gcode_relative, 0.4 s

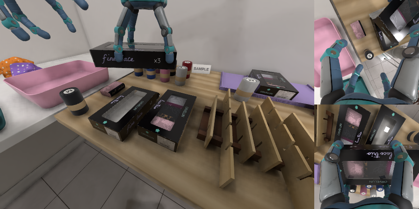R 438 36 159, 2 1 -100, 71 70 2, 126, tips 0 -71 123, 72 0 122, 0 72 122, -72 0 122. L 437 245 201, 3 -26 -97, -2 -97 26, 106, tips 0 98 105, 63 0 123, 0 -21 123, -63 0 123. Base. Camera 164 2 214, 78 3 -62, 4 -100 0

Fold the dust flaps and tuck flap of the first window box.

T1 G91 G1 X-0.1 Y0.0 Z0.1 A0.0 B0.0 C0.0 S115.2
T2 G91 G1 X-0.1 Y0.0 Z0.1 A0.0 B0.0 C0.0 S106.2
M100 (base) 5.8 -2.2 3.6
